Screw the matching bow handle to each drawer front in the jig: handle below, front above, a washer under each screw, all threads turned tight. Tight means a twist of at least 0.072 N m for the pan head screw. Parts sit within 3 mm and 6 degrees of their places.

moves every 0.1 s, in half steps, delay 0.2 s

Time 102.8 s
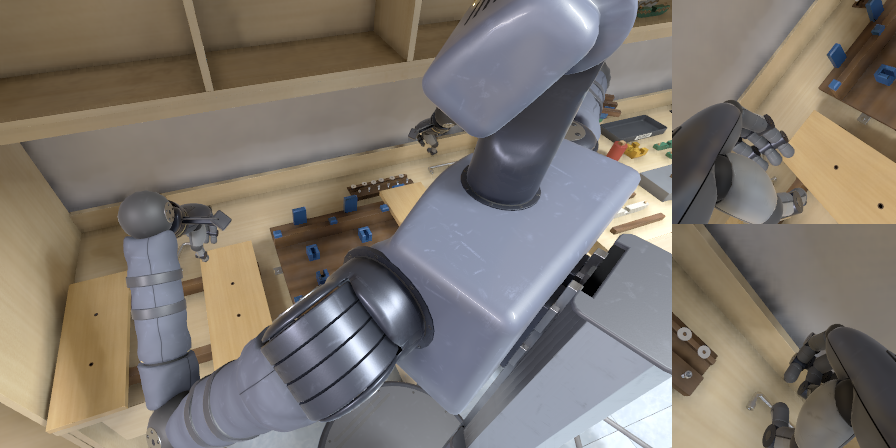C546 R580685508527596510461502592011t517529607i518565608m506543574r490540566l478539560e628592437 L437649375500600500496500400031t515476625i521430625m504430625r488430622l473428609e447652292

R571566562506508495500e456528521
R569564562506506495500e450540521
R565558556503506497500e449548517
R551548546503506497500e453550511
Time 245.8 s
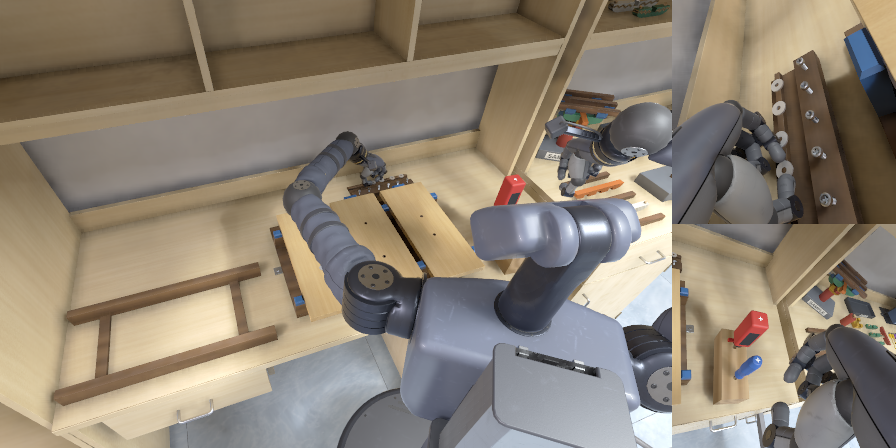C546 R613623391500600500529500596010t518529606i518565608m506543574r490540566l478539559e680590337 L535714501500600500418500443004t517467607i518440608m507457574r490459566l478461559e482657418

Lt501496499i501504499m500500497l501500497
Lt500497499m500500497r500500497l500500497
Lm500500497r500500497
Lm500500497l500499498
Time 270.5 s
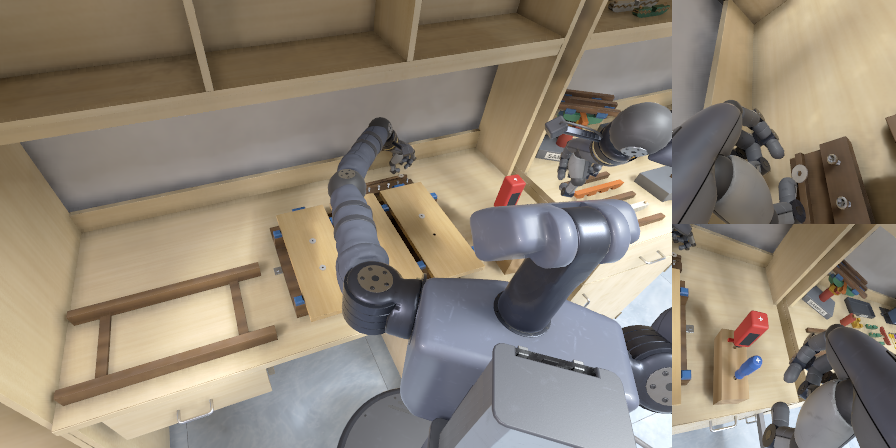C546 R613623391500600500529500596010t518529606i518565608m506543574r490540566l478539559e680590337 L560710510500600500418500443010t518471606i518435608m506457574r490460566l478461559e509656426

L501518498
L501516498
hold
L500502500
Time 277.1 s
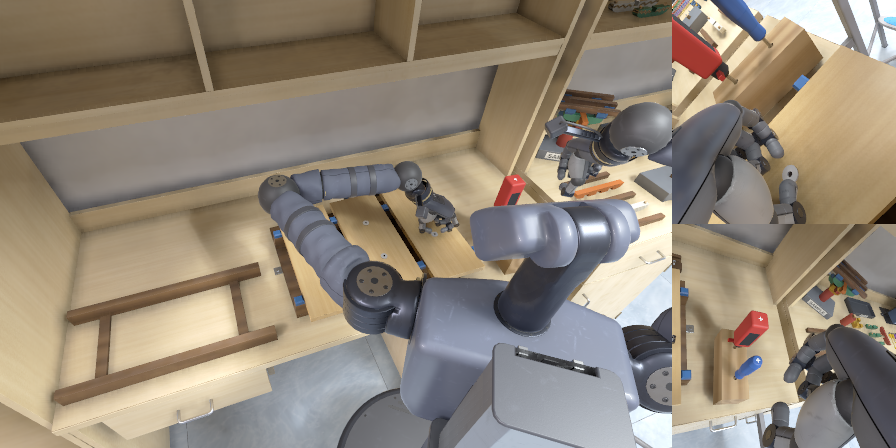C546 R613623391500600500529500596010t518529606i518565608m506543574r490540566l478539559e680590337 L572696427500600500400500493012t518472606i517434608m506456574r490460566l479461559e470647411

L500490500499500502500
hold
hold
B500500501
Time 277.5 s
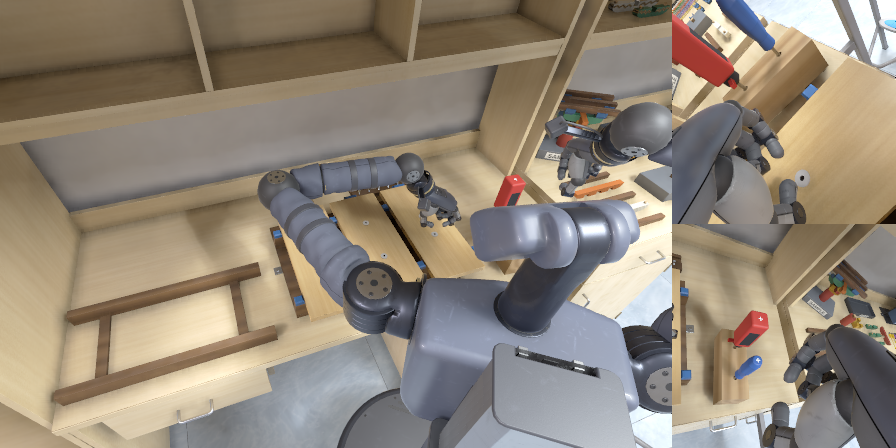C546 R613623391500600500529500596010t518529606i518565608m506543574r490540566l478539559e680590337 L572691428500600500400500493012t518472606i517434608m506456574r490460566l479461559e470644411

B500500511
B500500528
R498500501 B500500546
L494500500 B500500555
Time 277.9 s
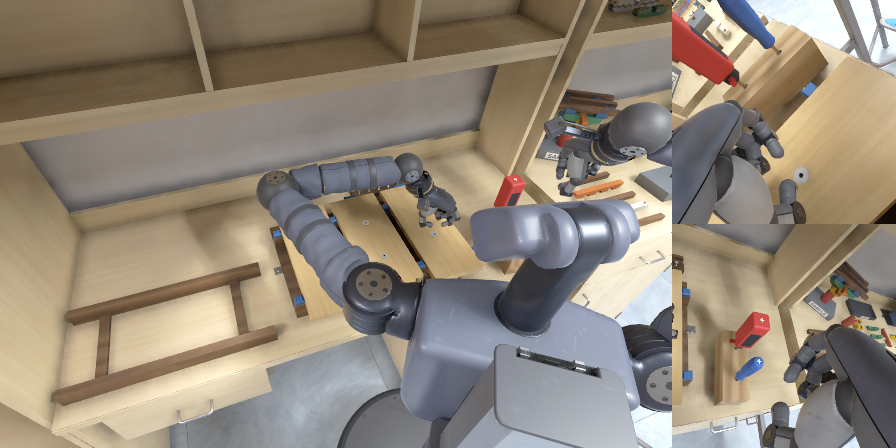C546 R611623393499600500526500597010t518529606i518565608m506543574r490540566l478539559e679590341 L568691427499600500400499490012t518472606i517434608m506456574r490460566l479461559e467644408

R496500501 B500500555
B500500545
B500500527
L504500499
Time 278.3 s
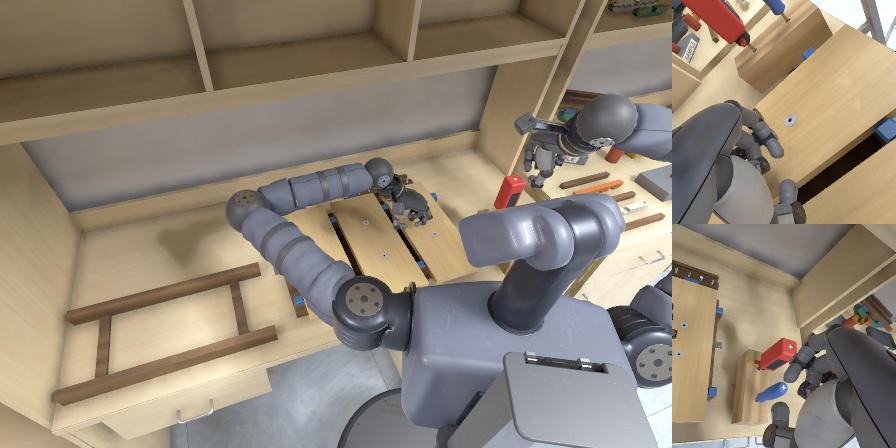C546 R598623398500600500512500599010t518529606i518565608m506543574r490540566l478539559e674590354 L551691427500600500403500476012t518472606i517434608m506456574r490460566l479461559e456644395

R504500499 L506500500
hold
hold
hold
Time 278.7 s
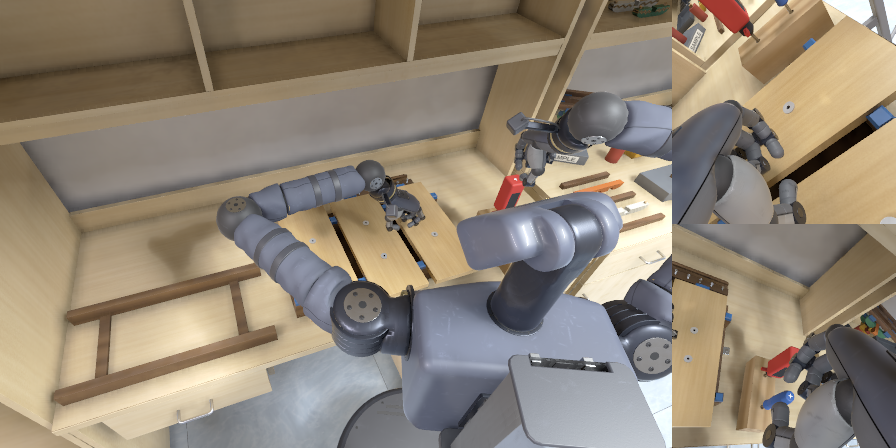C546 R596623399500600500509500600010t518529606i518565608m506543574r490540566l478539559e672590359 L548691426500600500404500473012t518472606i517434608m506456574r490460566l479461559e452644389

L497484526502492501500
L492466556502482499500t500497499i500503499m500500499r500500499l500500499
L486454583502474499500t500499500i500501500m500500501r499500500l501500500
L480452598502468499500t500497499i500503499m500500499
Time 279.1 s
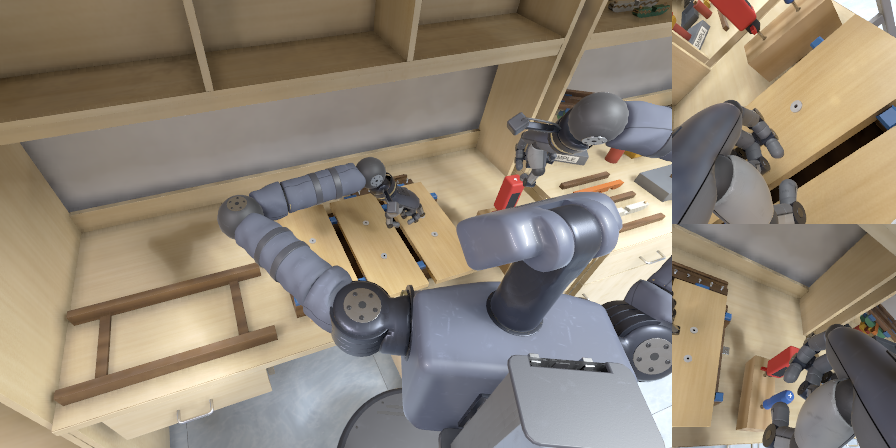C546 R596623399500600500509500600010t518529606i518565608m506543574r490540566l478539559e672590359 L548689430499600501405500470012t518472606i517434608m506456574r490460566l479461559e453643390

L475460607504462499500t500500501i500500501m500500501r500500501l500500501e518480516
L468472611504460499500i500499500e520480516
L460494609502458499500t500501500i500499500e518492516
L455518606501458498500e520504518
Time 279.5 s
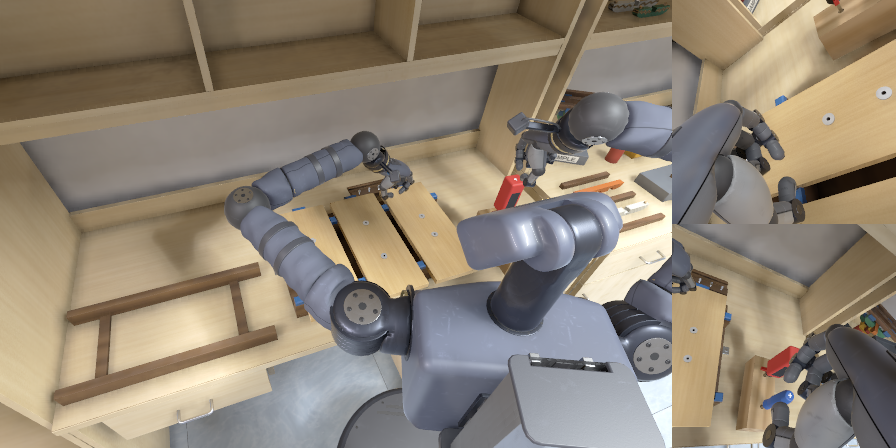C546 R596623399500600500509500600010t518529606i518565608m506543574r490540566l478539559e672590359 L543680451500600502415501447009t518470606i518436608m506456574r490460566l479461560e456640393

L451544598500458500500e516512515
L447564589500460500500e514522515
L447578576500462500500e511526512
L448584564498466501500e513530512
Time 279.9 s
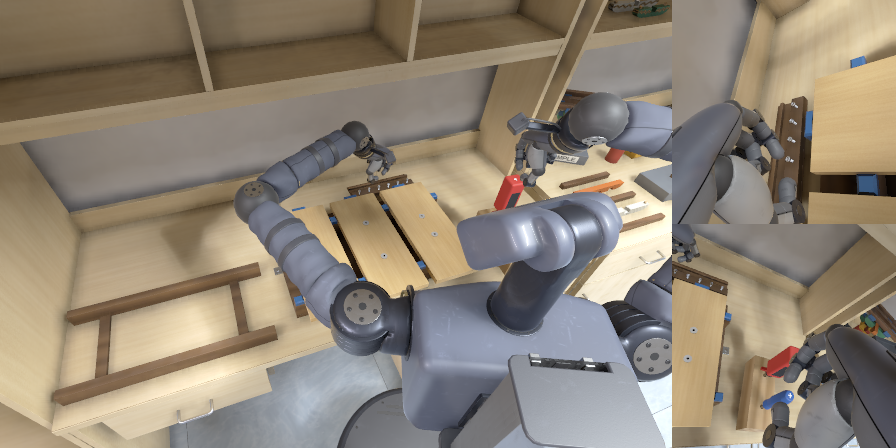C546 R596623399500600500509500600010t518529606i518565608m506543574r490540566l478539559e672591359 L534685472500600502435502424010t517471606i518435608m506456574r490460566l479461560e460640397

L456574550498472501500e515524513
L467558534500480500500
L482532518500488500500
hold
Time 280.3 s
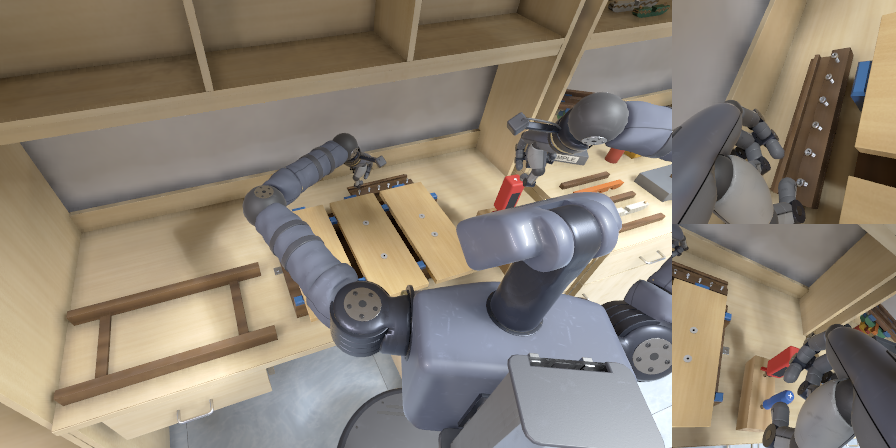C546 R596623399500600500509500600010t518529606i518565608m506543574r490540566l478539559e672591359 L524700485500600500454500411010t517471606i518435608m506456574r490460566l479461560e464645400

L500502500
hold
hold
hold
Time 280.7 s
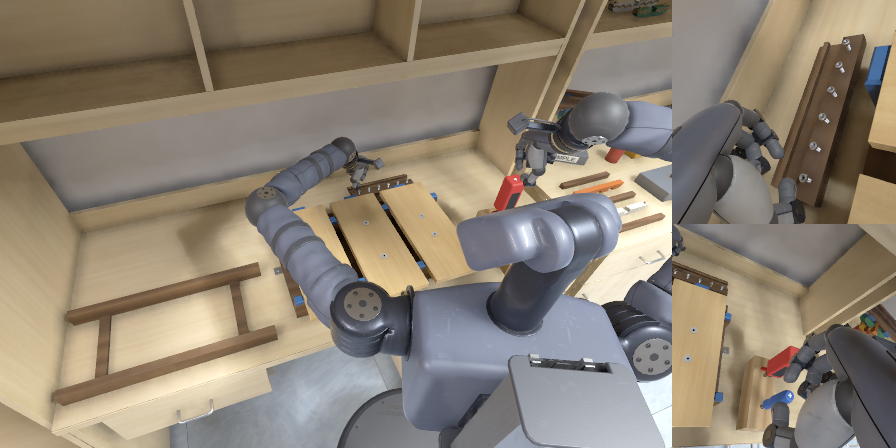C546 R596623399500600500509500600010t518529606i518565608m506543574r490540566l478539559e672591359 L522703486500600500457500410010t517471606i518435608m506456574r490460566l479461560e464647400

L501512498
L503526497502500501500
L503528497
L502522499
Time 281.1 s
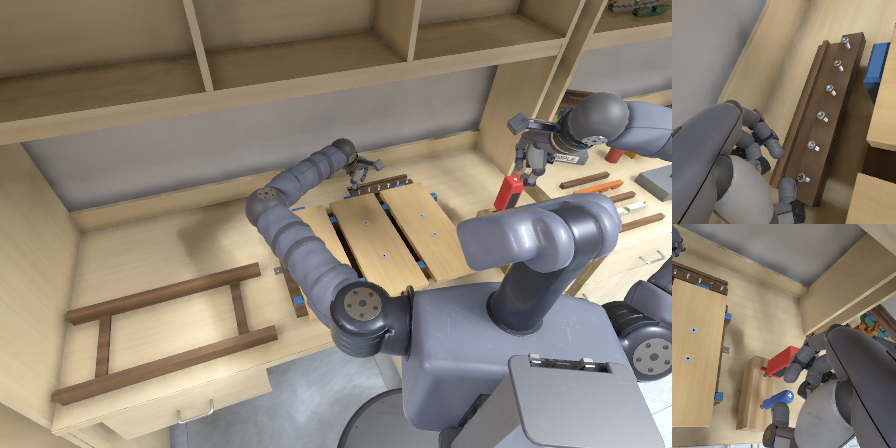C546 R596623399500600500509500600010t518529606i518565608m506543574r490540566l478539559e672591359 L522706486500600500457500410010t517471606i518435608m506456574r490460566l479461560e464648400

L502518499
L501516498
L500508500
hold
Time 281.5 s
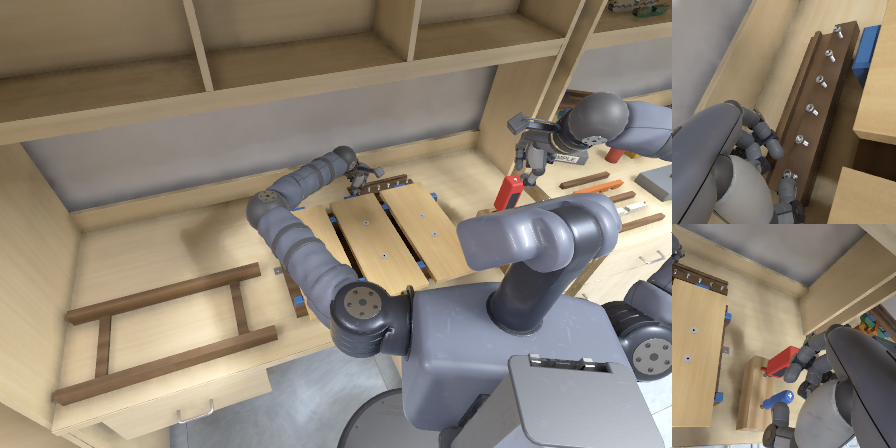C546 R596623399500600500509500600010t518529606i518565608m506543574r490540566l478539559e672591359 L523710486500600500457500410010t517471606i518435608m506456574r490460566l479461560e464650400

hold
L500500500t500496500i500504500
Lt500495500i500505500
hold
Li501505500
Li501505500
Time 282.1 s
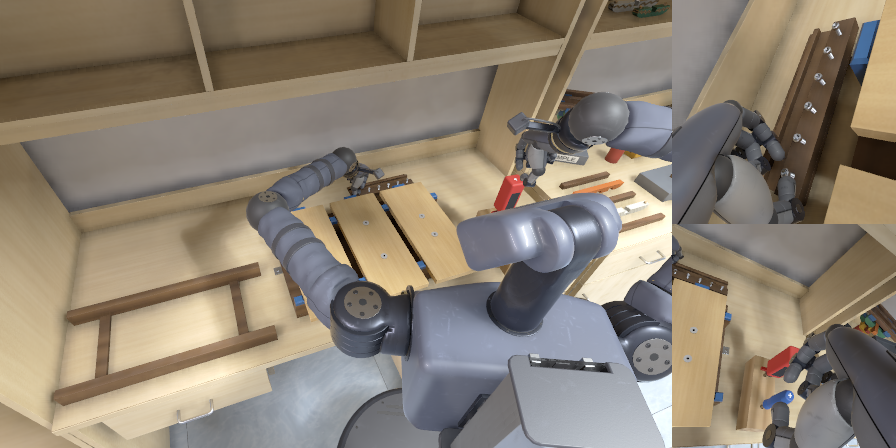C546 R596623399500600500509500600010t518529606i518565608m506543574r490540566l478539559e672591359 L523710486500600501457500410005t517467606i518439608m506456574r490460566l479461560e465650401

Lt500499500i501505500
Lt500498500i500505500
Lt500497500i500505500
Lt500497500i500504500
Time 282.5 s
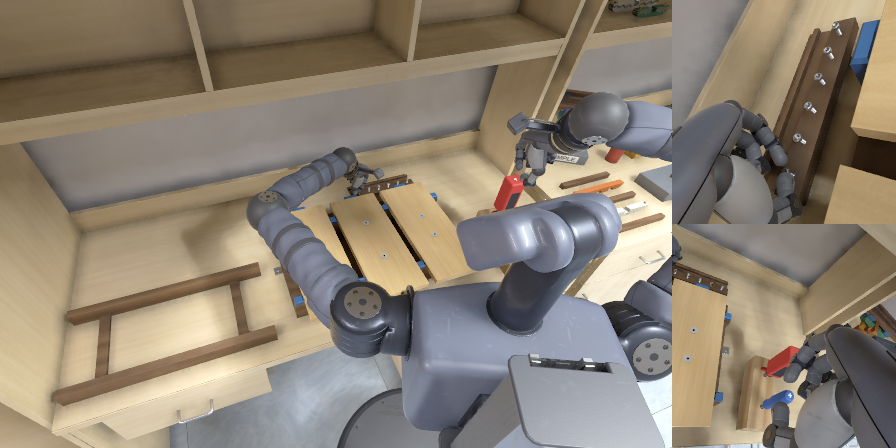C546 R596623399500600500509500600010t518529606i518565608m506543574r490540566l478539559e672591359 L523710486500600501457500410000t517466606i519444608m506456574r490460566l479461560e465650401

Lt500499499i500502498m500500499r500500499l500500499
Lm500500497r500500497l500500497
hold
Lt501497499i501503499m500500497r500500497l501500497
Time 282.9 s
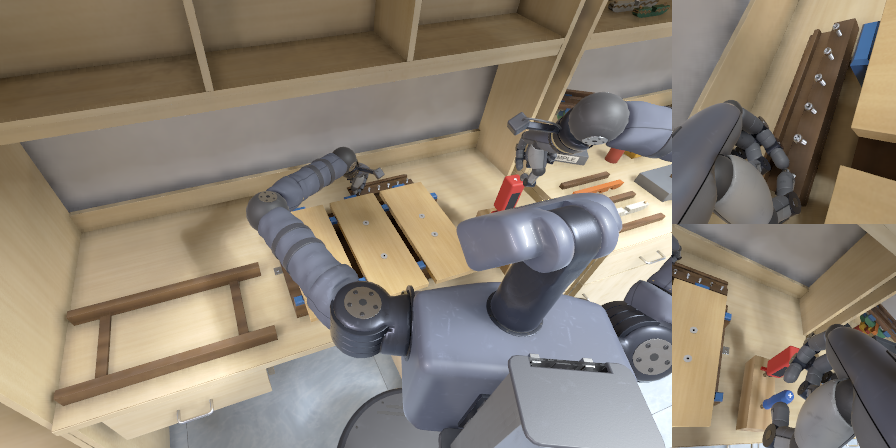C546 R596623399500600500509500600010t518529606i518565608m506543574r490540566l478539559e672591359 L523710486500600501457501410000t517465607i519446609m506456574r490460566l479461560e465650401

Lm500500497r500499498l501499498
hold
L500498500
L500490500
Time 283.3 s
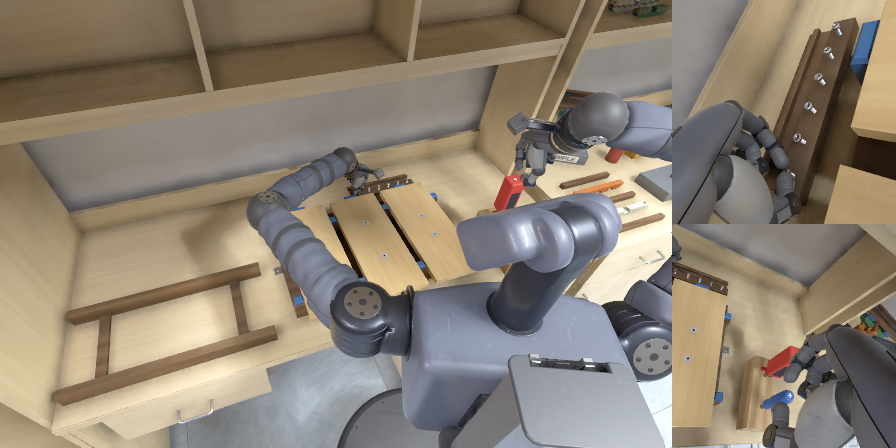C546 R596623399500600500509500600010t518529606i518565608m506543574r490540566l478539559e672591359 L523710486500600501457500410000t518465607i519446608m507456570r490460562l479461556e465650401

L500478500
L500468500m500500499r500500499l500500499
L499460498500502500500
L495446488500504500500
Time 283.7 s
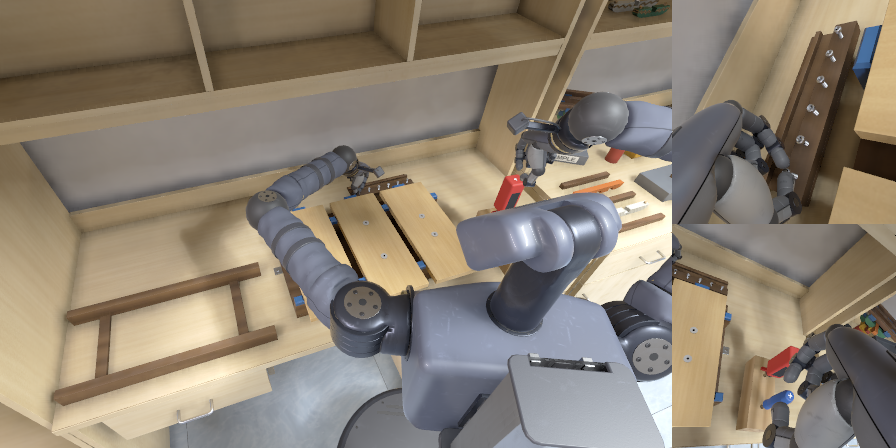C546 R596623399500600500509500600010t518529606i518565608m506543574r490540566l478539559e672591359 L523708486500600501457500410000t518465607i519446609m507456569r490459562l479460556e464649400

L488432478500508500500e480466484
L475424455500516500500
L463426433500524500500
L452444415498530499500
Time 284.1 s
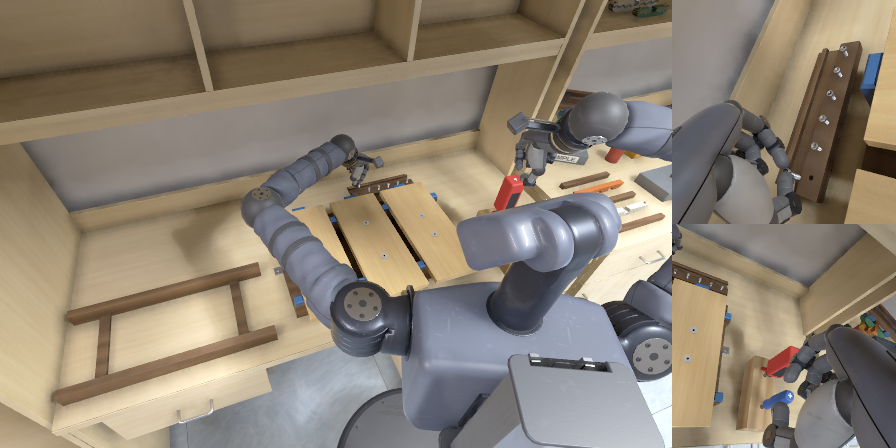C546 R596623399500600500509500600010t518529606i518565608m506543574r490540566l478539559e672591359 L521697484500600501454501411000t518465607i519446609m507456568r490459561l479460555e462645398

L446462405498534499500
L446480401498536499500
L445490396498536499500
L443498396498538501500e448510414
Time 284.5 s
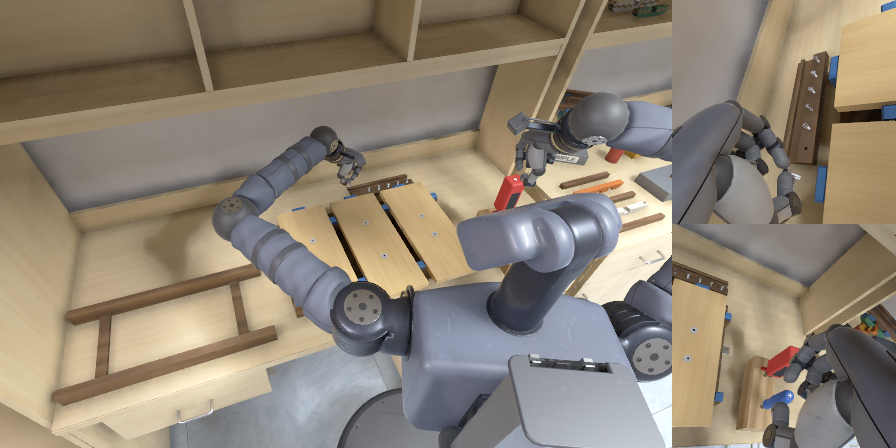C546 R596623399500600500509500600010t518529606i518565608m506543574r490540566l478539559e672591359 L512685467500600501437501422000t518465607i519446609m507456568r490459561l479460555e449642385

L443500396498538501500e455506412
L444500398498538499500
L444502398498536499500
L447504403498534499500
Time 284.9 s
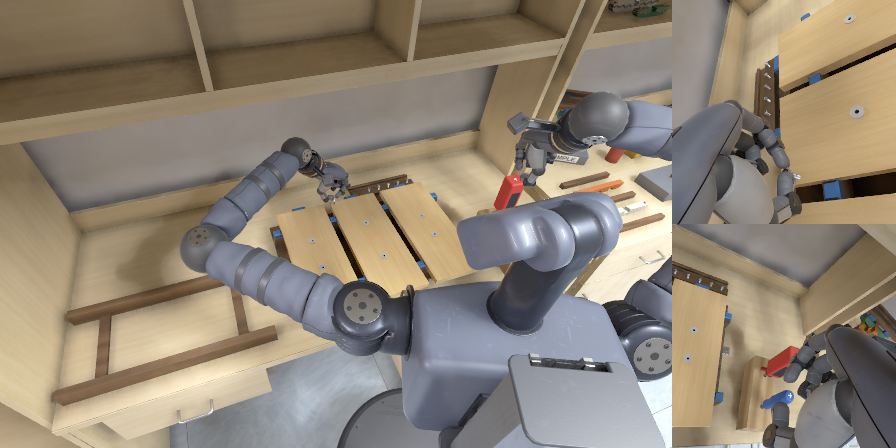C546 R596623399500600500509500600010t518529606i518565608m506543574r490540566l478539559e672590359 L500683446500600501419500442000t518465607i519446609m507456568r490459561l479460555e437645367

L452508413498532499500
L467524442498522501500
L483538472498510501500
L495542490
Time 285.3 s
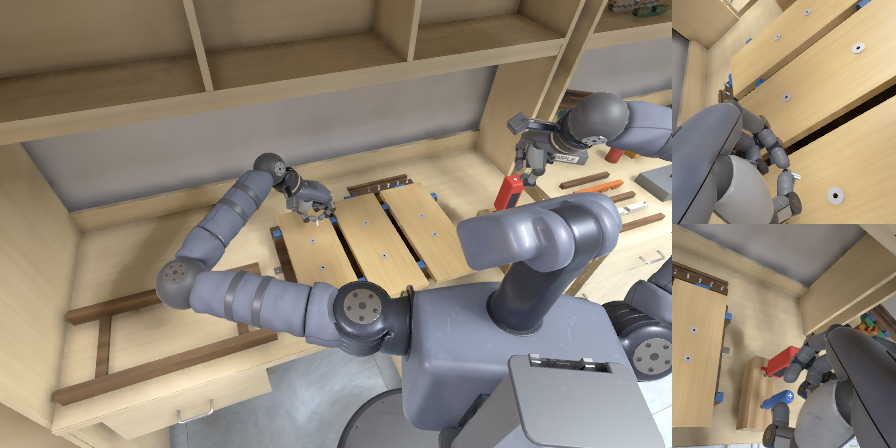C546 R596623399500600500509500600010t518529606i518565608m506543574r490540566l478539559e672591359 L490684426500600501407501463000t518465607i519446609m507456568r490459561l479460555e432647349

L499532498498502499500
L500518500
hold
hold
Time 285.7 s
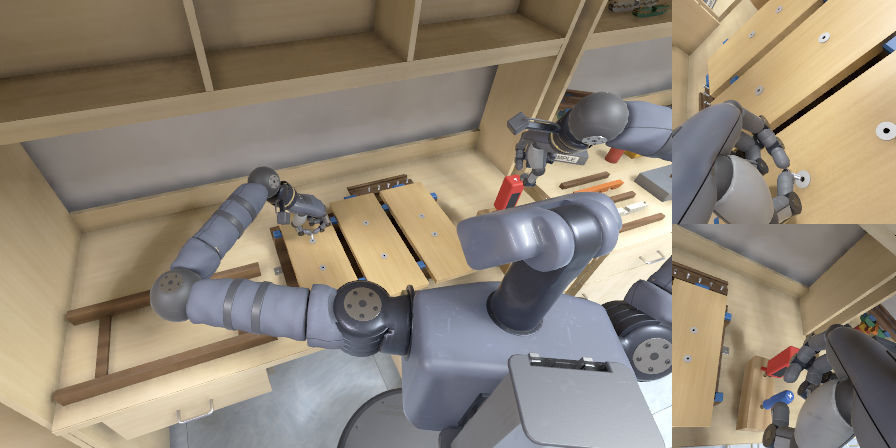C546 R596623399500600500509500600010t518529606i518565608m506543574r490540566l478539559e672591359 L487691422500600500405500468000t518465607i519446609m507456568r490459561l479460555e431648345

hold
L500502500500498500500
L502506501
L500506500
hold
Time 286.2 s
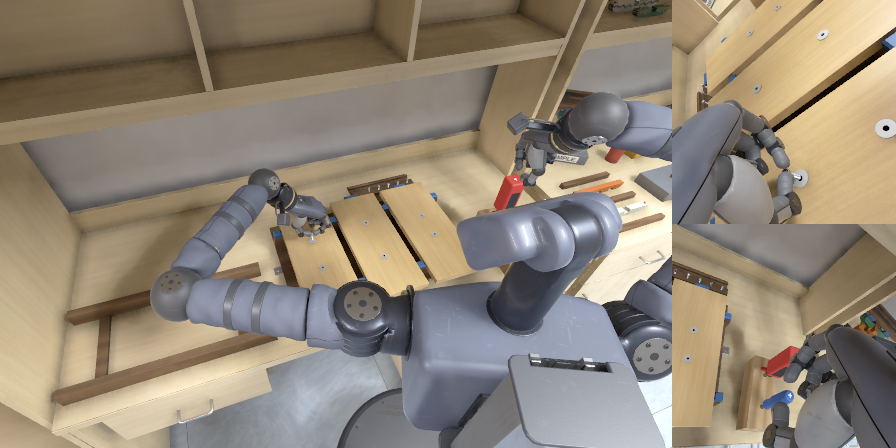C546 R596623399500600500509500600010t518529606i518565608m506543574r490540566l478539559e672591359 L487693422500600500405500468000t518465607i519446609m507456568r490459561l479460555e431648346

hold
hold
L500506500
L500514500
L500518500
